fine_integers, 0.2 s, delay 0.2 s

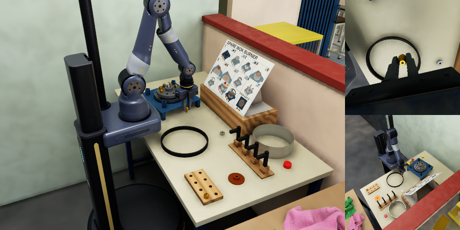R 328 -46 144, -1 -1 -100, 100 7 -1, 19. Base. Camera -369 -1248 965, 39 76 -53, 88 -47 -2
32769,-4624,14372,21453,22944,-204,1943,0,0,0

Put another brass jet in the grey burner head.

33782,5286,15905,21727,22731,-92,45,9,-2,0
